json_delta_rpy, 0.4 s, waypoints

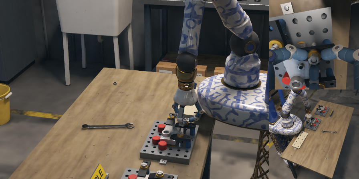R 247 230 76, 0 -1 -100, -77 63 -1, 26, tips 0 -21 132, 18 11 133, -18 11 133. Base. Camera 10 1704 944, 25 -86 -44, -96 -27 -2

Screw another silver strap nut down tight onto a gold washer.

{"arm": {"position": {"x": 0.3, "y": -0.3, "z": 0.3}, "rotation": {"roll": 0.4, "pitch": 0.8, "yaw": 51.0}, "grip": 0.19, "thumb": {"thumb_x": 0.0, "thumb_y": -0.3, "thumb_z": -0.1}, "index": {"index_x": -0.1, "index_y": 0.4, "index_z": -0.1}, "middle": {"middle_x": 0.2, "middle_y": 0.3, "middle_z": 0.0}}}
